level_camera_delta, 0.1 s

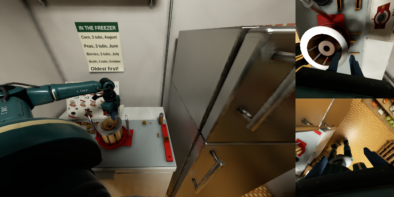R 288 70 22, -1 100 0, 77 0 -64, 110. L -205 426 452, 1 100 1, 25 -1 97, 30. Base. Head 34 34. Camera 586, 0 55 83, 100 0 0

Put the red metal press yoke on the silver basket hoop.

R500500500 L516479504500507501526 B500500500 E499500
